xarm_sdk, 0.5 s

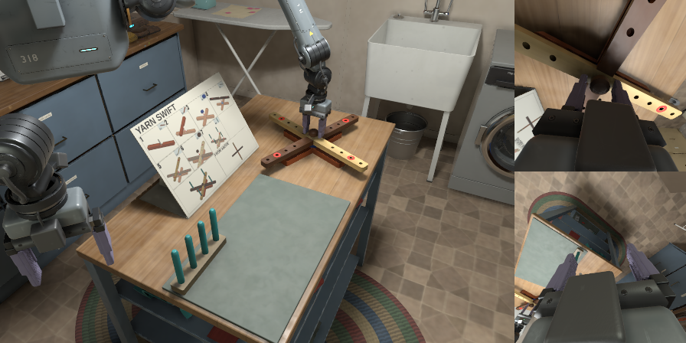R 660 -10 330, 0 0 -100, 0 -100 0, 94. L 99 700 76, 0 0 -100, 81 59 0, 47. Base. Camera 1119 132 789, -75 26 -61, 35 94 -3
right.set_servo_cartesian([659.5, -10.4, 330.1, -180.0, 0.0, 0.0])
right.set_gripper_position(850)
left.set_servo_cartesian([98.6, 700.0, 75.9, -179.9, -0.1, 125.8])
left.set_gripper_position(429)
base.move(0.0, 0.0, 0.0)

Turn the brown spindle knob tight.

left.set_servo_cartesian([98.7, 700.3, 75.8, -179.8, -0.1, 181.8])
base.move(-0.1, 0.0, 0.0)
